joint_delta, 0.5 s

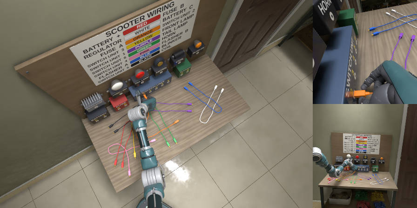R joints 24 30 37 64 -22 -68 115, 465 -721 58, 59 -36 -73, -71 -66 -25, 5, tips 10 33 123, 15 61 126, 6 45 63, -10 42 56, -22 42 51. Torso joints 739. Base. Camera 193 -386 1127, 17 -29 -94, -86 -50 0

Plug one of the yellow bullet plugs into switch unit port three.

R268521579705844561172517t504488502i499511500m500498510r500498507l501498508 B500500499
